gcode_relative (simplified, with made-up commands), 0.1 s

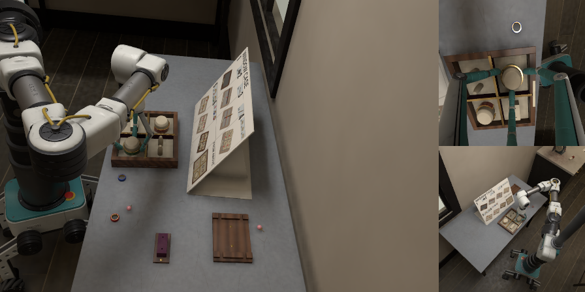R 307 -293 860, 0 1 -100, -59 81 1, 61, tips 0 -37 199, 32 18 199, -32 19 199. Base. Camera 124 -1174 1707, 36 64 -68, 92 -38 12

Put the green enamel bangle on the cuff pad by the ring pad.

G91 G1 X-2.3 Y-4.8 Z10.7 A0.0 B0.0 C2.5 S64.4
